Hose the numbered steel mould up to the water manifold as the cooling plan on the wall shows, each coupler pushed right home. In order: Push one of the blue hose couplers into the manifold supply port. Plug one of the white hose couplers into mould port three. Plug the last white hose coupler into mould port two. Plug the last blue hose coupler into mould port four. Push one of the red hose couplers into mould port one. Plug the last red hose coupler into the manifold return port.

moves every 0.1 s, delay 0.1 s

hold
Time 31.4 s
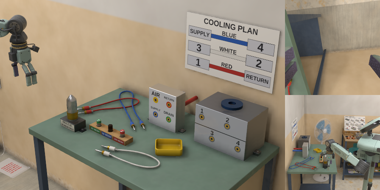C525 R372694707501600500432501574120e285658702

Re501506504
Re504513509
hold
hold
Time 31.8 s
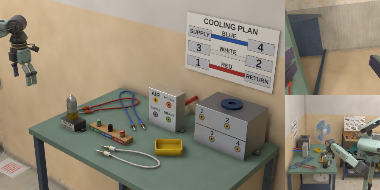C525 R372694707501600500432501574120e286661704

hold
hold
B500498501
B500495503
B501491505
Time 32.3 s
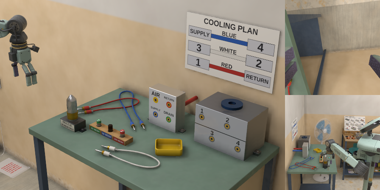C525 R372694707501600500432501573120e286661703

B501488507
B501486508
B501483510
B501480512
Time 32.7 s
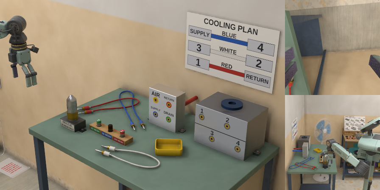C525 R372694703501600500430501572120e286661698

B502477514
B502475515
B502473516
B502471517
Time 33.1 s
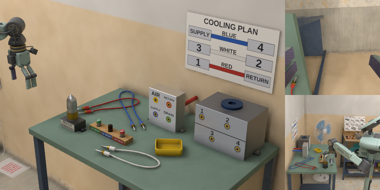C525 R373694697501600500427501568120e287661688

B503468519
B503466520
B503465521
B503463523
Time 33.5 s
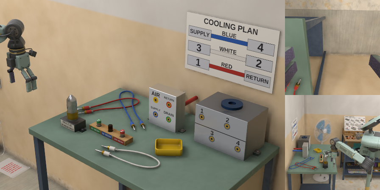C525 R374694689501600500423501564120e289661674

B504461524
B504459523
B503459524
B503457526
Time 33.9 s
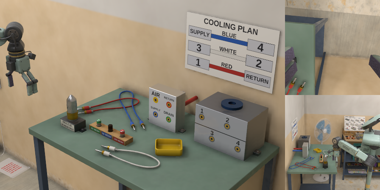C525 R377694679501600500418501558120e292661658

B504457526
B504456526
B504455526
B504456526
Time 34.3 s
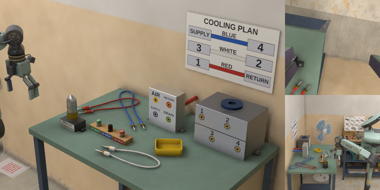C525 R380694669501600500414501551120e298661641

B504456526
B504456526
B504456527
B504457526
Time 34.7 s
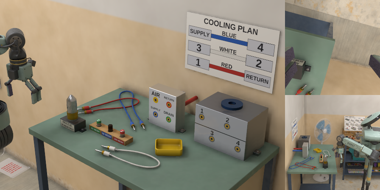C525 R384694659501600500410501544120e304661624

B503458525
B503459524
B504460523
B504462523
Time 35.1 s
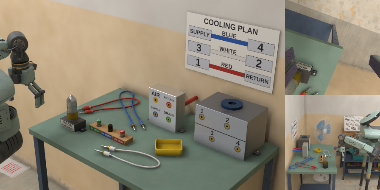C525 R388694649501600501407501537120e312661609

B503462523
B503464521
B503466520
B502469518
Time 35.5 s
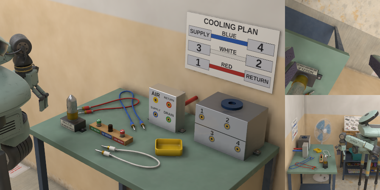C525 R393694642501600501405501531120e319661596

B502472517
B502474516
B502476514
B502478512
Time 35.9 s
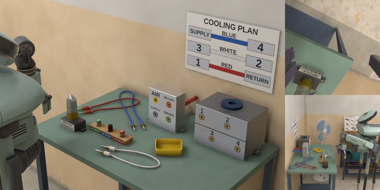C525 R396694636501600501403501526120e325661587

B501481511
B501484510
B501487509
B501489507
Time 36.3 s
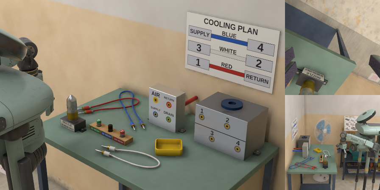C525 R399694633501600501403501523120e329661582

B500492504
B500495502
hold
hold
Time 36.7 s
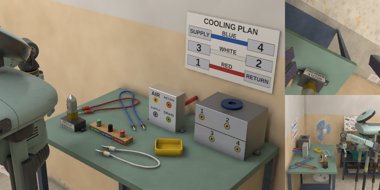C525 R400694632501600501402501522120e330661580

hold
hold
R502500501500500500460
R512500505501499500460
R525500510503497500460
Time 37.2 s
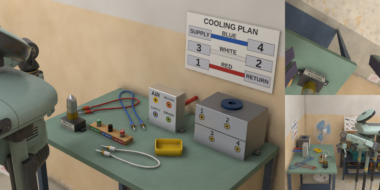C525 R400694632501600501402501522118e331660582

R539501516509494499460e516484521
R550501520514492497460e518492531
R556501522516491494460e520497536
R559501524516490492460e522504542
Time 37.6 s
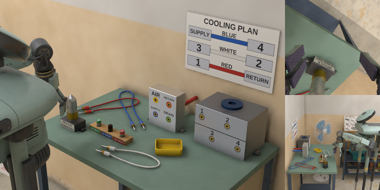C525 R419695640503599516401501512086e339656595

R558501524509490492460e530502545
R556501524499491492460e538508551
R556500526489491495467e549506554
R555501527482491498500e559499549
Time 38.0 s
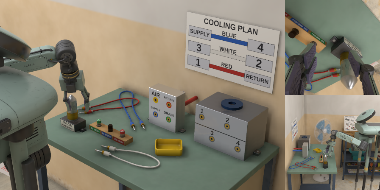C525 R444695651510597522401510498049e356657617

R555501527479491501500e567497543
R554501527478492502500e573501538
R554504527480493503500e574506531
R551507527485494503500e572510524
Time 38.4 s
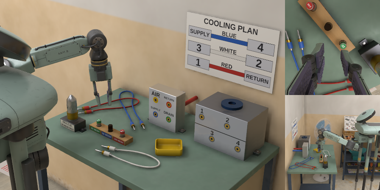C525 R467695663506599491402505482030e388658634

R543510524492496502500e558510515
R532513519e539504506
R522513515e526502503
R514510512e516504502
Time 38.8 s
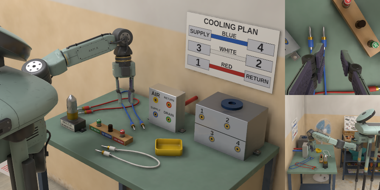C525 R485700672504598480403499477030e408660639

R507506507e507503501
hold
R500500500500500500500
hold
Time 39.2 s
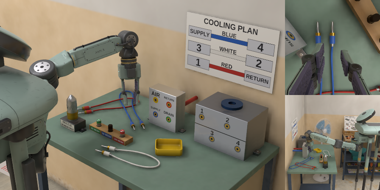C525 R487702675504598481403500477030e410661639

hold
R500512497
R501523495
R502528495500499499500
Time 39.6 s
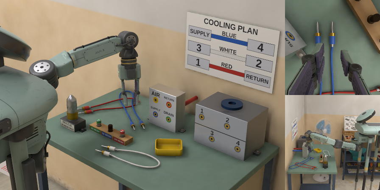C525 R487706674504598481403500477030e409664640

R502529495e491511503
R501527496e495509503
R501523497e497509503
R500519498e497510503
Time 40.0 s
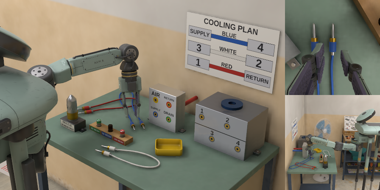C525 R488718672505598481403500476030e406669641

R499515500e498507502
R500511500
R500508500
hold
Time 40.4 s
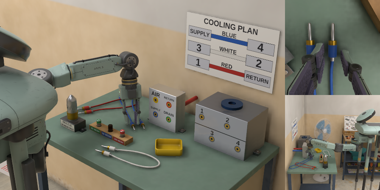C525 R488724672505598481403501476030e405671642

hold
hold
R500502500499500501470
hold
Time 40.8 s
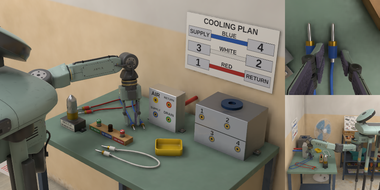C525 R488724672505598481403501477029e405671642

hold
hold
hold
hold
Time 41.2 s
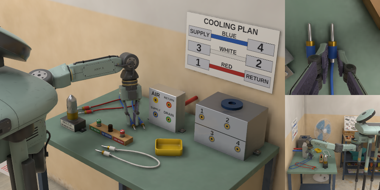C525 R489724672505598481403501477015e405671642

hold
hold
hold
hold
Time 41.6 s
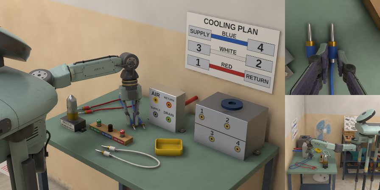C525 R488724672505598480403500477015e406671642

hold
hold
R500492499500497501500
R501482497501493501500
R503475496503483501500e495480494
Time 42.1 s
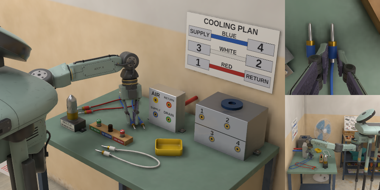C525 R489720671505598481404500472015e405669641

R503475496505474502500e493475492
R503477495505471502500
R503479495505469501500e492488495
R502480496504468500500e492493497
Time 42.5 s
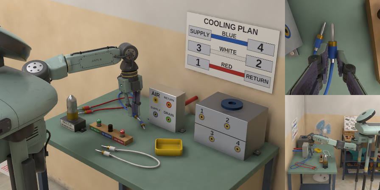C525 R490710669509599492424501435015e402661638

R503481495503468499500e494496498
R504482494503468499500e496496498
R505483494502468499500e499501500
R506484492501468498500
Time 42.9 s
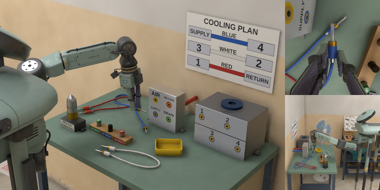C525 R492702667512599502464506407015e400659638

R507488490500468498500e502497499
R509494489500468498500e503502501
R511502488499469497500e504499500
R510510489499469497500e503504502
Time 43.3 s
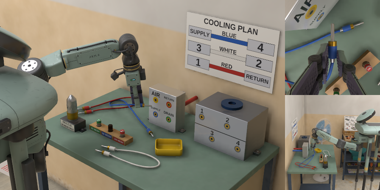C525 R496699662513599508512506401015e401659637

R508514490498468497500e503512505
R507518492498468496500e501508503
R506519493498470497500
R504517494499474497500
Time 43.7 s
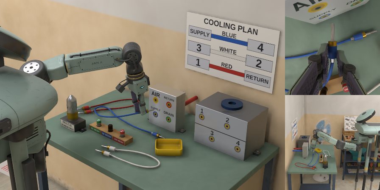C525 R499707658513598512557503418015e402662639

R503516495499479497500
R502515497499485498500
R502511497500492499500
R501506498500496499500
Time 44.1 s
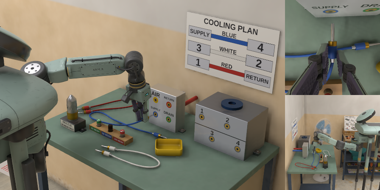C525 R500713657513598514574500433015e402663639

hold
R500500500500500500500
hold
hold
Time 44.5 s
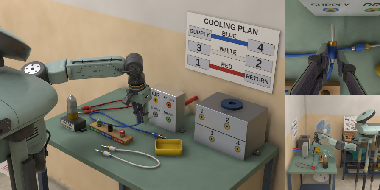C525 R500714656513598515575500434015e402663639

R500499503
R500499505
R502499505e502496499
R503499504e504496499
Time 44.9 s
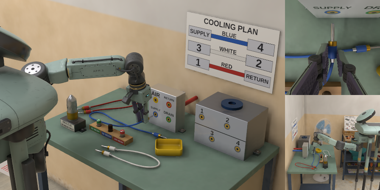C525 R500713658513598515575500434015e403663639

R504499504501499500500
R503500504
R503500504
R503500504
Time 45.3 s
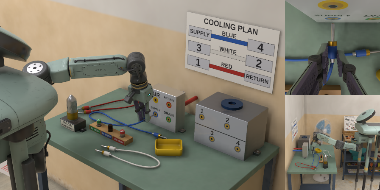C525 R502713660513598515575500434015e405662639

R504500504
R504500504
R504500504
R503500504
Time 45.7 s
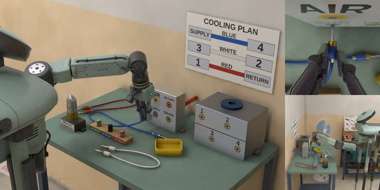C525 R504713662513598515575500434015e407663639

R502500503
hold
hold
hold
R503500503
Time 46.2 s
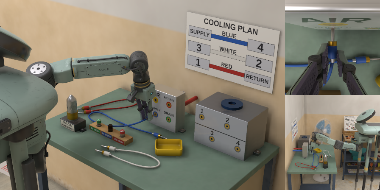C525 R504713662513598515575500434015e407663640

R505500506
R507500508501500499500
R508500511
R509500511
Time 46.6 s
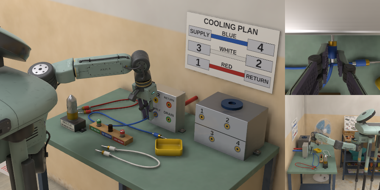C525 R506713664513598515575500434015e410664640

R510500513502500498500
R511500514
R511500515504499497500
R510500513504499497500
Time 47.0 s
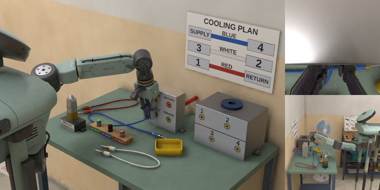C525 R508713666512598514575500434015e412665640

Re501497499
R508500511
R507500510
R504500507503500497500
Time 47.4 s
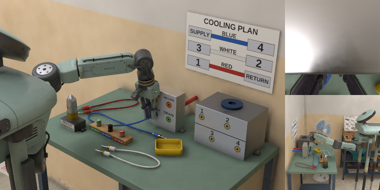C525 R508713666512598514575500434015e413664640

R501499503502500498500
R499499500
R498499498501500499500
R498499497
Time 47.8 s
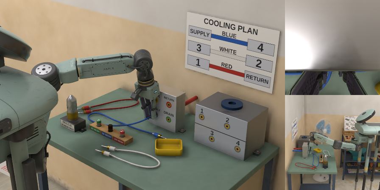C525 R508713666513598515575500434015e411664640

hold
hold
R500499500500500500500
hold
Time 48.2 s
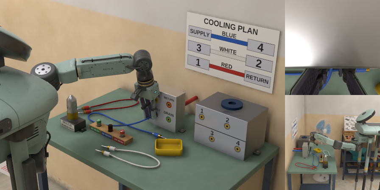C525 R508714666514598516575500434015e411664640

hold
R499499499
R499499499500500500515
hold
hold
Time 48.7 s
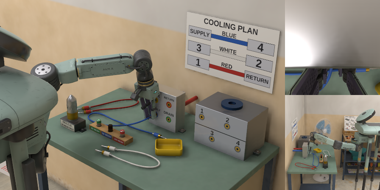C525 R508713666514598516575500434018e411664640

hold
hold
hold
R498496498500499500500
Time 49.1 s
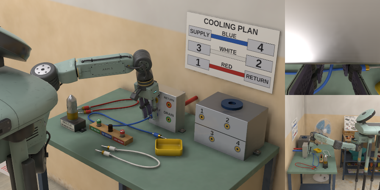C525 R507713666514598516575500434030e411664640

R494487493499497500500
R488478486499492499500
R482474480501483497500e482494497
R479477475502476494500
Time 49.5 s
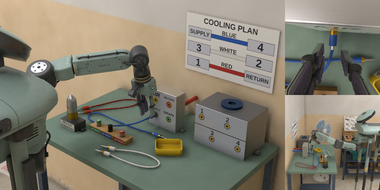C525 R502705660514597518584498445030e406661639

R477488470501473492500e471497496
R477496468500472491500e473506499
R478499468498471491500
R480500468496470491500
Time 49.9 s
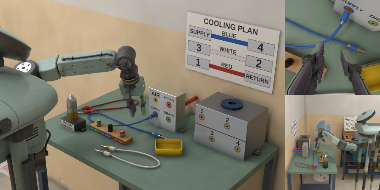C525 R493701647517595525598486484030e394661637

R481500468495470493500
R481501470493471496500
R482501471492471499500e495485492
R483500471491471502500
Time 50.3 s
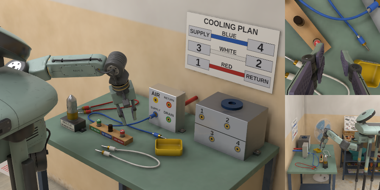C525 R484701633513596524593480529030e388657634

R483500470491471505500e510493500
R483502470492472507500e515498503
R484506471494473509500e514489498
R484509472496475510500
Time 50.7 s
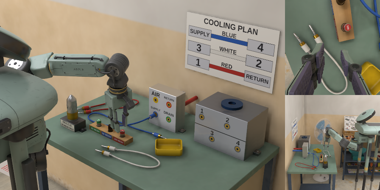C525 R477702620496599516574492567030e393653633

R486513475497478508500
R489516482498483506500
R492515488499490503500
R495511492500496501500
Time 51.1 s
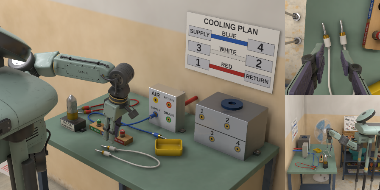C525 R472709612483598511554500584030e396649632

R497506496
hold
hold
hold
hold
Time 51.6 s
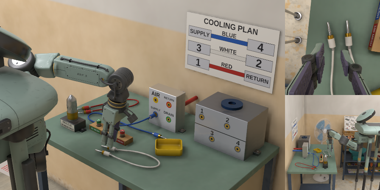C525 R471710611483598511553500585030e396649632

R501500500
R501500501
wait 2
R498509501501500501500
R496518502501501502500
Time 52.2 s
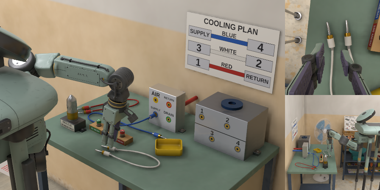C525 R471710611483598511553500585030e396650632

R497522502502502502500
R498520501502502502500
R498518500
R499514500500501501500
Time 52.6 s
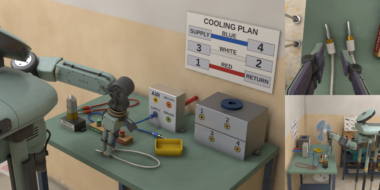C525 R470720612480597514555500583030e398652634

R500510500
R501507500500500500500
R500503500
hold
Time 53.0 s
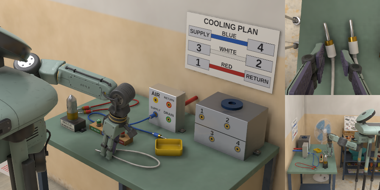C525 R470724612479597514556500583030e399653635

R500501500500500500470
hold
hold
hold
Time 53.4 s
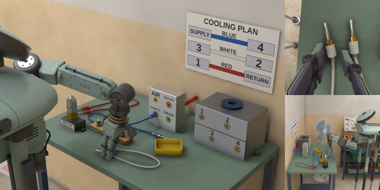C525 R470724612479597513556500583024e399654635

hold
hold
hold
hold
